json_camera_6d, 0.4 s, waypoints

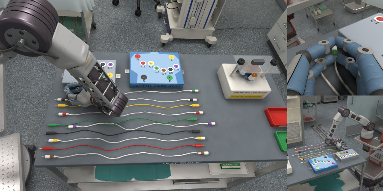R -315 -22 871, -84 -21 50, 49 -71 51, 0, tips 18 -5 147, 18 6 148, -18 9 146, -18 -8 146. Base. Camera 767, 8 -54 -84
{"arm": {"position": [-0.315, -0.022, 0.871], "rotation": [-0.248, -0.675, -0.695, 0.485, -0.707, 0.514], "gripper": 0.000, "thumb": [0.018, -0.005, 0.147], "index": [0.018, 0.006, 0.148], "middle": [-0.018, 0.009, 0.146], "ring": [-0.018, -0.008, 0.146]}, "base": [0.000, 0.000, 0.000]}

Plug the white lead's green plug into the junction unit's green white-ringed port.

{"arm": {"position": [-0.305, -0.046, 0.846], "rotation": [-0.346, -0.691, -0.635, 0.448, -0.716, 0.535], "gripper": 0.000, "thumb": [0.018, 0.007, 0.142], "index": [0.018, -0.013, 0.140], "middle": [-0.018, -0.004, 0.141], "ring": [-0.018, 0.004, 0.141]}, "base": [0.000, 0.000, 0.000]}
